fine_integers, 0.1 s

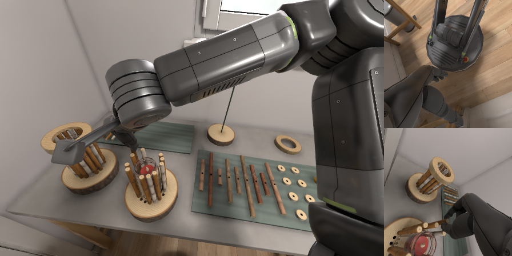R 442 -3 988, 12 -13 -98, 85 52 4, 1, tips 15 35 124, 16 57 125, 7 45 62, -10 43 56, -22 41 51. L 220 262 639, 16 45 -88, 38 79 48, 96, tips 15 12 123, 21 -106 124, 4 -106 125, -13 -107 122, -28 -104 102. Base. Head -24 32. Camera 158 -36 1271, 67 -35 -65, -40 -91 7
44166,-276,98810,14549,25950,-776,75,1546,3549,12428,1613,5726,12530,659,4523,6238,-985,4333,5572,-2169,4126,5103,22001,26238,63919,6376,29155,7597,9600,1510,1198,12309,2107,-10567,12423,399,-10621,12530,-1252,-10691,12154,-2812,-10438,10221,0,0,0,-4231,5577

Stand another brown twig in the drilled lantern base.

43237,-1190,98725,14539,25954,-796,0,1690,4728,12061,1779,4674,12172,656,4521,6222,-997,4361,5550,-2129,4126,5105,22003,26246,63910,6378,29155,7604,9600,1510,1198,12309,2107,-10564,12424,399,-10617,12530,-1252,-10691,12154,-2812,-10437,10222,-13,5,0,-4229,5578
